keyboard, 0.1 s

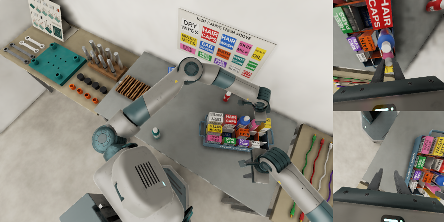R 344 889 112, 0 100 0, 14 0 99, 42. L 479 941 383, 34 94 -5, 14 0 99, 25. Base. Camera 1890, -3 90 43, 100 3 0

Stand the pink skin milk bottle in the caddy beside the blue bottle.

L> z12
